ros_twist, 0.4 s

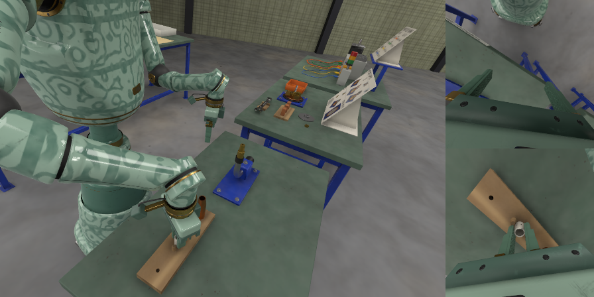R 402 -382 859, 0 1 -100, -64 77 1, 20. L 403 84 895, 0 0 -100, 0 100 0, 110. Base. Camera 473 -693 1376, -1 81 -58, 98 11 14

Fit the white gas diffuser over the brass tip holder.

right_twist: {linear: {x: 0.004, y: 0.004, z: 0.129}, angular: {x: -0.01, y: -0.04, z: 0.21}}
right_gripper: {position: 0.016}
left_twist: {linear: {x: 0.000, y: 0.000, z: 0.000}, angular: {x: 0.00, y: 0.00, z: 0.00}}
left_gripper: {position: 0.110}
cmd_vel: {linear: {x: 0.000, y: 0.000}, angular: {z: 0.000}}
